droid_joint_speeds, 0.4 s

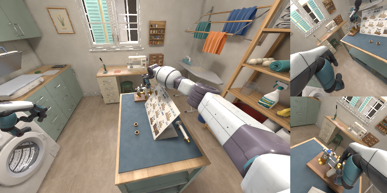R joints 84 23 -72 47 63 -55 16, 983 -190 189, -1 0 -100, 99 16 -1, 9, tips 24 36 132, 26 76 135, 9 54 88. L joints 100 96 -85 130 83 -60 19, 483 421 343, -1 0 -100, -95 30 1, 17, tips 24 -32 133, 25 -85 135, 8 -54 93. Torso joints 562. Base. Camera 123 -16 708, 79 -15 -59, -18 -98 0

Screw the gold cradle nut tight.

[-0.04, -0.16, 0.10, 0.04, -0.87, -0.62, 1.52, 0.92, -0.003, -0.031, 0.009, -0.005, 0.035, 0.012, 0.000, 0.000, 0.008, 0.01, 0.00, 0.01, 0.01, 0.00, -0.01, 0.01, 0.85, 0.000, 0.000, 0.000, 0.000, 0.000, 0.000, 0.000, 0.000, 0.000, -0.002, 0.000, 0.000, 0.000]
